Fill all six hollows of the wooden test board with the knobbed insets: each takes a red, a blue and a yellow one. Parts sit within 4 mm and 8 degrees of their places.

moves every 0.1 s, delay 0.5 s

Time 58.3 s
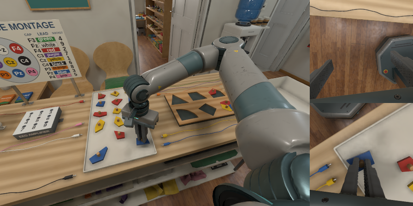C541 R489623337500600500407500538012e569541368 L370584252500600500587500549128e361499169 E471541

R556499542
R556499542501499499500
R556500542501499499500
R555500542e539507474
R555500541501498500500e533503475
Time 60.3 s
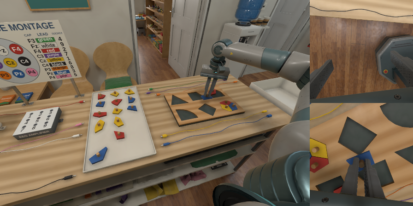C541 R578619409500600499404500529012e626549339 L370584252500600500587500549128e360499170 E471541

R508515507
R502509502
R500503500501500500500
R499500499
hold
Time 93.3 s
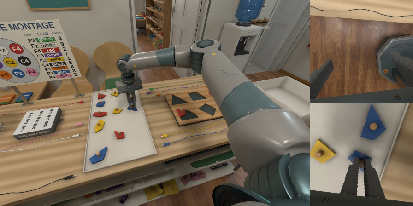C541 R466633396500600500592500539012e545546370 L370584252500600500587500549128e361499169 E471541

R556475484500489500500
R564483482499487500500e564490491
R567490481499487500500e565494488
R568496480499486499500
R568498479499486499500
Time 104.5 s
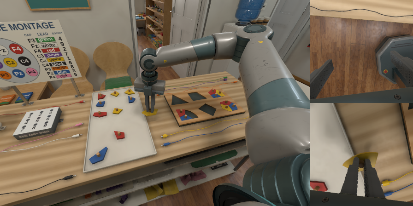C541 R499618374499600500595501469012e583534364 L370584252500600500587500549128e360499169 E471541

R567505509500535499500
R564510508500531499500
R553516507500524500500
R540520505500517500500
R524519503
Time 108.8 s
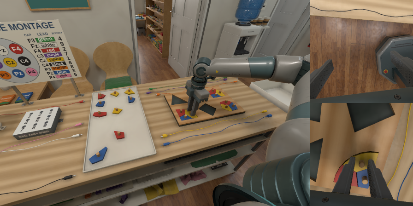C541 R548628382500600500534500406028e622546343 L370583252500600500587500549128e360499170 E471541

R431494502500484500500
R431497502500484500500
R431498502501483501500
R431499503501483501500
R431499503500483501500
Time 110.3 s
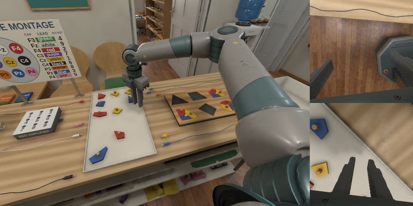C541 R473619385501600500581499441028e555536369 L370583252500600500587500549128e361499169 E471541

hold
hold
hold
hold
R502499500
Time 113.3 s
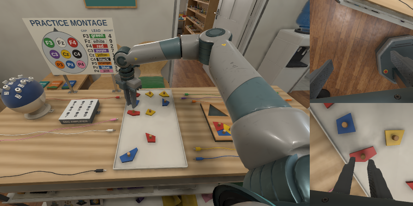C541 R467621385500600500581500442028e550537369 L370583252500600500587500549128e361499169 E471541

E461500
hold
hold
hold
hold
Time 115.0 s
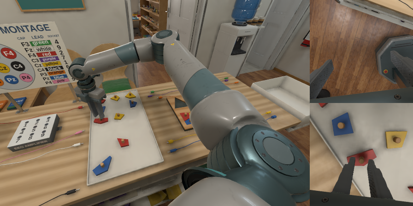C541 R427630370500600500594500466028e510542378 L369583215500600500570500572128e383499133 E455541

hold
R501499500500500500479
hold
hold
hold
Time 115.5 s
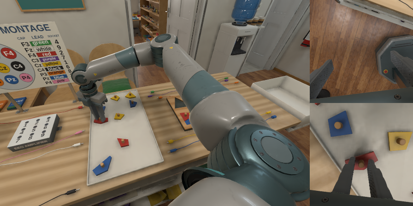C541 R427633370500600500594500466028e509544378 L369583215500600500570500572128e383499133 E455541

R501496499
R501491499
R505482500
R512473501500502500500
R526467503500504500500
R542468505500506500500
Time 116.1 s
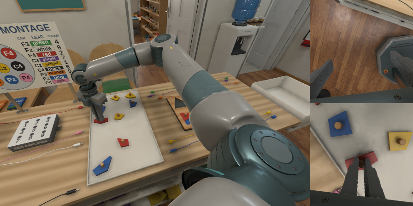C541 R427633370500600500594500466012e509544378 L369583215500600500570500572128e383499133 E455541

R556474506499508500500
R564482507499510500500e560489506
R568490507499510499500
R570495507499510499500
R570498507499510499500
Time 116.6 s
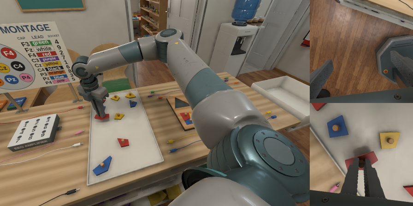C541 R436621372500600501592501462012e517538380 L369583215500600500570500572128e383499133 E455541

R570499508500511499500
R570499508500511499500
R570500508500510499500
R570500507500510499500
R569500507500510500500e565513480
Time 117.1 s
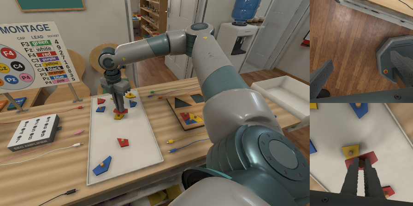C541 R464618375499600500586500449012e545536382 L369583215500600500570500572128e383499133 E455541

R569499507500511500500e564514476
R569499507499511500500e564516472
R569499507500510499500
R569500507500510499500
R569500507500510499500
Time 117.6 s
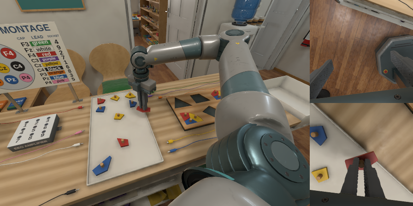C541 R490618379500600500578501438012e575541376 L369583215500600500570500572128e383499133 E455541

R569500507500511499500
R569499507500510499500
R569499507500510499500
R569499507500510499500e540525457
R569500507500511499500e536525457
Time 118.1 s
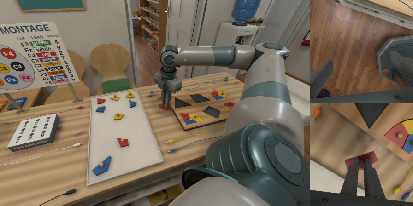C541 R518618382499600500568500426012e602550363 L369583215500600500570500572128e382499133 E455541

R569500507500511499500e531526458
R569501507500511499500e527524459
R568504507500510499500e525515460
R566508507500509499500e523506462
R559513506500507499500
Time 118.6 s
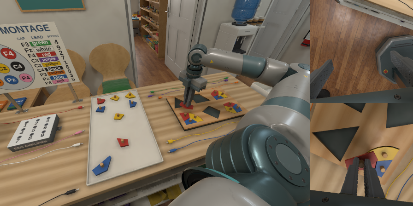C541 R547618386499600500556500417012e621560345 L368583216500600500570500572128e382499133 E455541

R547518505501505499500
R532520503501503499500
R518518502
R507512500
hold
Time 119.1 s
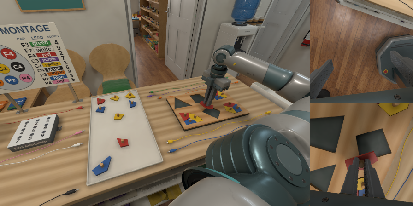C541 R575621390499600499544499410012e631567328 L368583216500600500570500572128e382499134 E455541

hold
hold
hold
hold
hold
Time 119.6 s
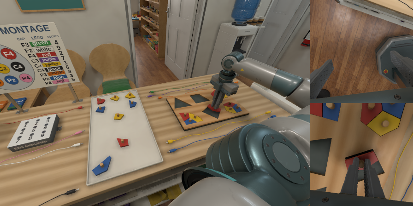C541 R583628391500600500541500409012e634567324 L368583216500600500570500572128e382499134 E455541

R499499499
hold
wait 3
R500501499
R499503498
R500505498
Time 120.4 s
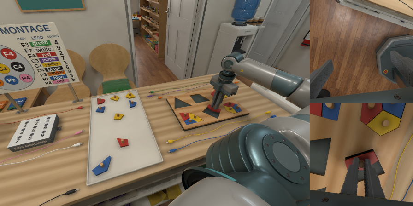C541 R583628391500600500541500409012e634567324 L368583216500600500570500572128e382499134 E455541

R500505499
R501505500
R502505502
R502504502e499504501
R502504501
R501502500
hold
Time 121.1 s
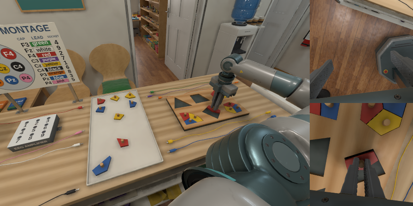C541 R582630391500600500541500409012e634567324 L368583216500600500570500572128e382499134 E455541

hold
hold
R501499499
hold
hold
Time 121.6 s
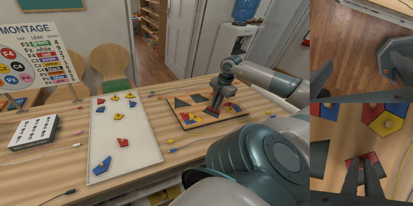C541 R583631392500600500541500409012e634568324 L368583216500600500570500572128e382499134 E455541

R500499499
R500500499500500500516
hold
R500499499
R500493499
R497485499
R490475499500499500500
R478469500500498500500
R460470500500496500500e487493526
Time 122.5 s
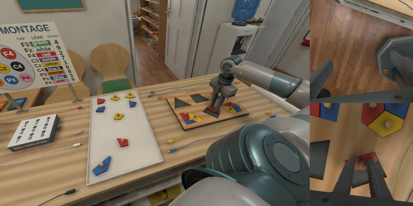C541 R583631392500600500541500409028e634568324 L368583216500600500570500572128e382498134 E455541

R444475500500495500500
R435483500500494500500
R432490500500493500500
R430495500500493500500
R429497500500493501500
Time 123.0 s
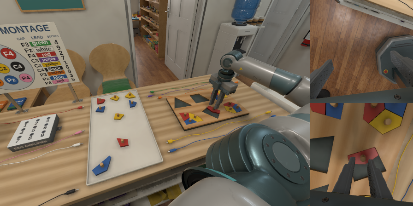C541 R579623392500600500542500409028e632566328 L368583216500600500570500572128e382498134 E455541

R429498499500493501500
R430499499500493501500
R430499499500493501500
R430499500500493501500
R429499500500493501500
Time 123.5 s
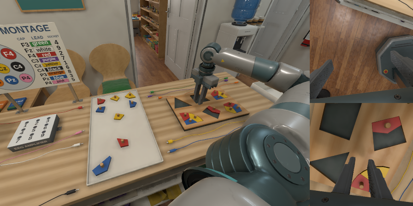C541 R548618392501600500551500414028e619558347 L368583216500600500570500572128e382499134 E455541

R429499500500493501500e441479537
R429499500500493501500
R429498500500493501500
R430498500501493501500
R430499500501493501500
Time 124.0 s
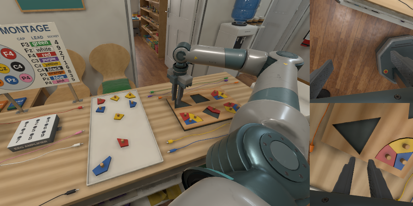C541 R522618392501600500559500419028e599550365 L368583216500600500570500572128e382499134 E455541

R430499500501493501500
R430499500500493501500
R429499500500493501500e430491512
R429499500500493501500
R429499500501493500500
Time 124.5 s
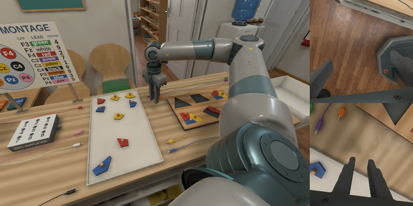C541 R489618392500600500568500426028e572542377 L369583215500600500570500572128e383498133 E455541

R430499500501493500500
R430500500501493501500
R431502500501493501500
R432504500500494501500
R437508500500495501500
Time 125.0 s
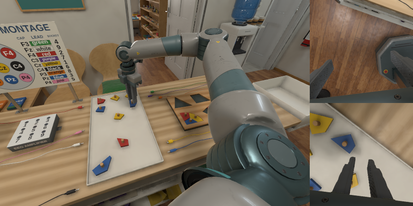C541 R462617392500600499574499433028e543539382 L369583215500600500570500572128e383498133 E455541

R447513501501496501500
R462516501
R478516501
R491513501
hold
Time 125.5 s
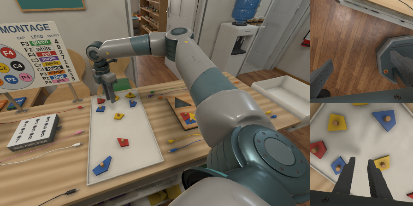C541 R430619392501600499581499441028e513540379 L369583215500600500570500572128e383498133 E455541

hold
R501500500
hold
hold
hold
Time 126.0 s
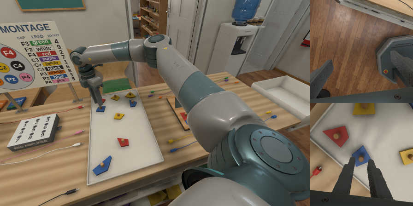C541 R420625392500600500582500443028e503545376 L369583215500600500570500572128e383499133 E455541

hold
R503499500
hold
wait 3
R501506500
R502513499
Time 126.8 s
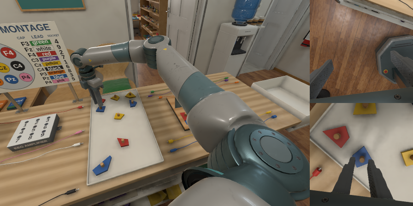C541 R420625392500600500582500443028e503545376 L369583215500600500570500572128e383499133 E455541

R502518499
R502517499
R501512500
R501507500
hold
hold
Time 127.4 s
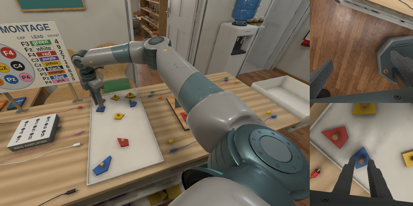C541 R420629392500600500582500443028e503547376 L369583215500600500570500572128e383499133 E455541

hold
R501500500499500500479
hold
hold
hold
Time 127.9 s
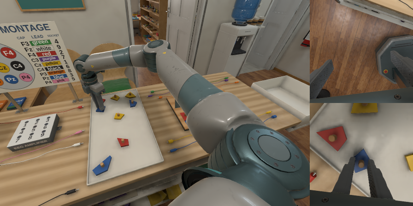C541 R420632392500600500582500443028e503548376 L369583215500600500570500572128e383499133 E455541

R501496499
R501491499
R505482499
R513472499500501500500
R527466498500503500500
R544467497500505500500e544477510
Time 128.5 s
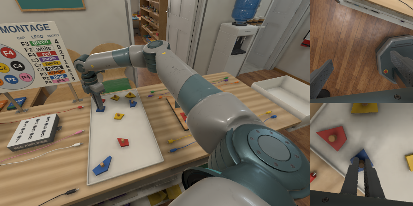C541 R420632392500600499582499443012e502549376 L369583215500600500570500572128e383499133 E455541

R559474495500506500500
R567483494499507500500
R571490494499507500500
R572495494499507499500
R572498494499507499500
